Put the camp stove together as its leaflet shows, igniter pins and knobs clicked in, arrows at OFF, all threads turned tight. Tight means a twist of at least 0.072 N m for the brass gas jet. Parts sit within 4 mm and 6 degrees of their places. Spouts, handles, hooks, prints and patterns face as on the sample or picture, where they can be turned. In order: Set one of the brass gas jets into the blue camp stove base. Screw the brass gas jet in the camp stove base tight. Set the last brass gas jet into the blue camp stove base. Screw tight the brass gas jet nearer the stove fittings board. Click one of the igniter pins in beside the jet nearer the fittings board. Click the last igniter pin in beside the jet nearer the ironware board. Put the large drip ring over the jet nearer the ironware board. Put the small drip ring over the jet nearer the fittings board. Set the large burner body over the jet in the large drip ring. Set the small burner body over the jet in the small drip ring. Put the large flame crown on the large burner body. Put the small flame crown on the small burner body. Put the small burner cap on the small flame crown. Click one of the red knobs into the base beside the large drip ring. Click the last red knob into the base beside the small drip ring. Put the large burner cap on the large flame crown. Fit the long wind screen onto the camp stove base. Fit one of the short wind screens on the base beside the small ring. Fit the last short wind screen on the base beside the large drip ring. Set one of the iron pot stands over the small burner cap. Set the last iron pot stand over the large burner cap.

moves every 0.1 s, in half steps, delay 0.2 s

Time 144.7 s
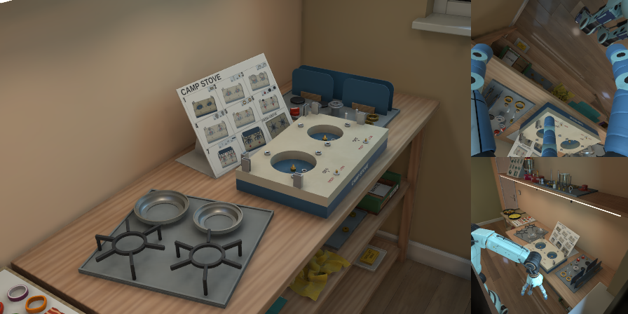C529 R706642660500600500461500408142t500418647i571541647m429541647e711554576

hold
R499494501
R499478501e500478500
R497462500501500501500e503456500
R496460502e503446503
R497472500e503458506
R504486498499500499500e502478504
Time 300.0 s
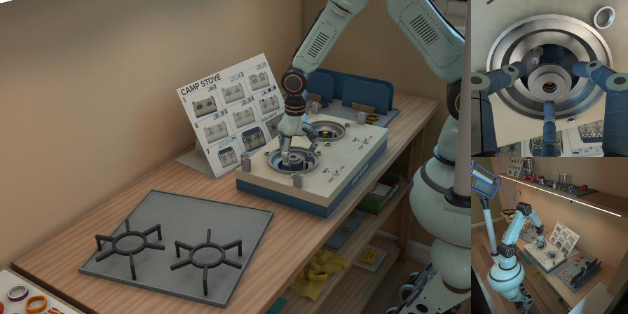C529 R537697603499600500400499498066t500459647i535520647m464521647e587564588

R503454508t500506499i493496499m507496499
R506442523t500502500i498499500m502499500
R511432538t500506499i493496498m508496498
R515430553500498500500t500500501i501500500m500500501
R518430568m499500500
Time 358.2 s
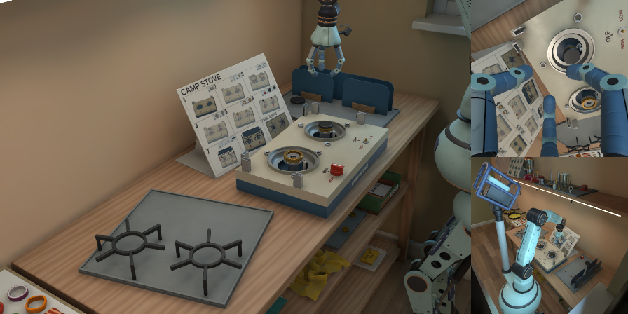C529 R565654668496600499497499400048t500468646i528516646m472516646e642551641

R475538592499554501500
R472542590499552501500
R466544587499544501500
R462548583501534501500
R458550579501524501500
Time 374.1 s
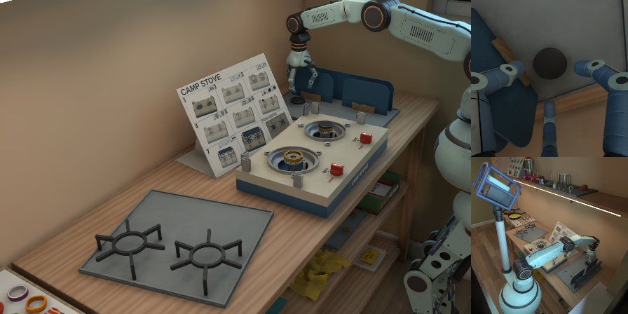C529 R555700749500600501400500502070t500457646i537521646m463522647e615615689

R500546500
R500544500
R499536501t500505500i496498500m504497500
R500524500
R500514500i496498500m504497500
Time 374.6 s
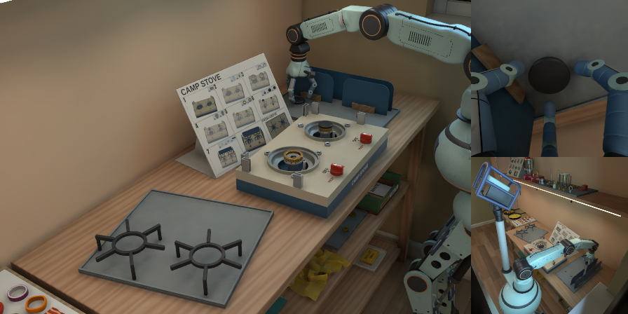C529 R555711749500600500400500502070t500457646i537521646m463522647e614622690

Rt500505500i496498500m504498500
Ri496498500m504498500
Rt500504500i496497500m504498500
Rt500499500i500499500m504498500
Rt500503499i496498499m504498499
Rt500507499i492496498m508496498
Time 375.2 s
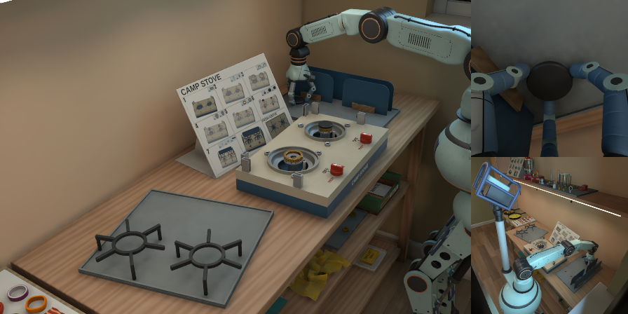C529 R555714749500600500400500502056t500464647i532519647m468518647e614625690

Rt500510497i488494496m511494496
Rt500509498
R500498500i489493497
R500488500
R501474499m510494497
R500458494
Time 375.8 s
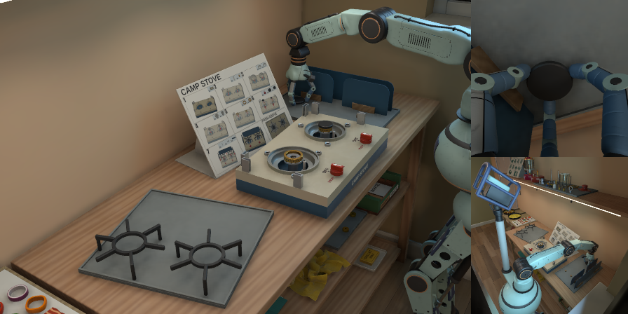C529 R555714749500600500400500502054t500465646i531518646m470517646e614625690

R498444487
R499432472
R499426455500502500500
R499424438
R500428428499502499500
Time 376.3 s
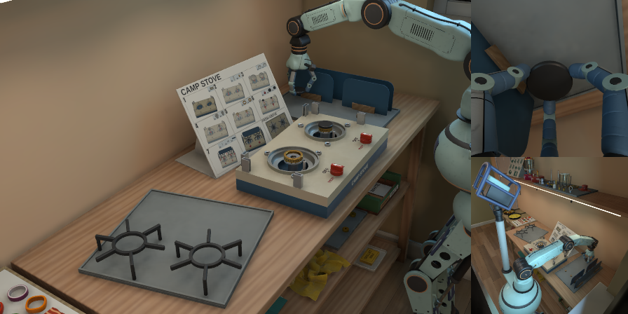C529 R555702746500600500400500502054t500465646i531518646m470517646e614612688

R501436421499504499500
R500442414499504499500
R501448412499504499500
R502452408499504499500
R504460407500504500500
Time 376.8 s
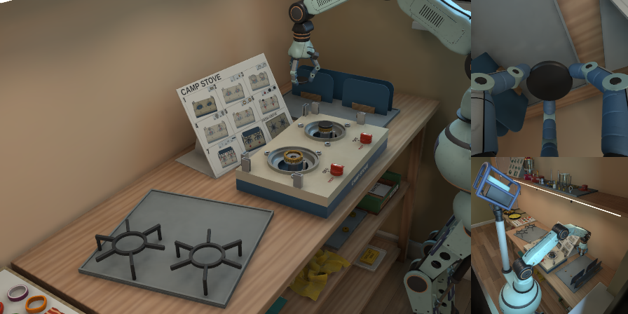C529 R555682723500600500400500505054t500465646i531518646m470517646e617587675

R505466402
R505474399497504500500
R508482399497504500500
R508492399499504499500
R506500398499504499500
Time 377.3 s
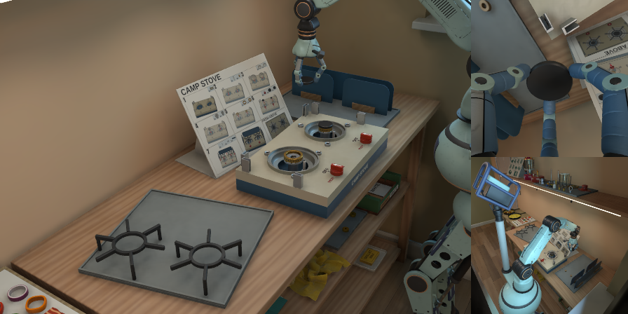C529 R556673697499600500400499509054t500465646i531518646m470517646e623570660

R502508400
R498512401500504500500
R492514401
R487516401497504500500
R481516401497504500500
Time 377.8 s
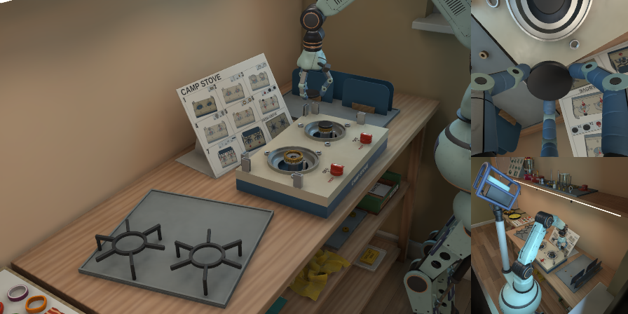C529 R557675669499600501401499512054t500465646i531518646m470517646e625562647

R477516403499504499500
R473514404500504500500
R470512404499504501500
R468510403
R467510405500502500500
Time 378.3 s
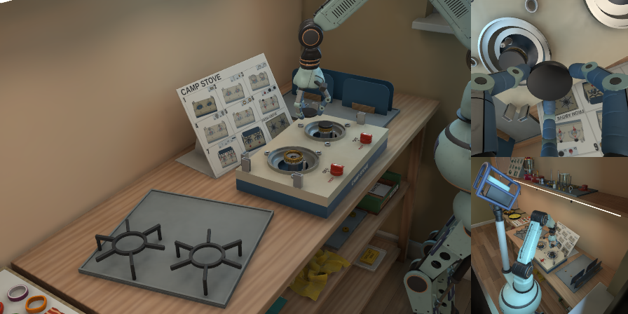C529 R551679641500600501401500516054t500465646i531518646m470517646e621563636

R464508405500504500500
R464508407
R467508419499502501500
R470506430m509493497
R476504444
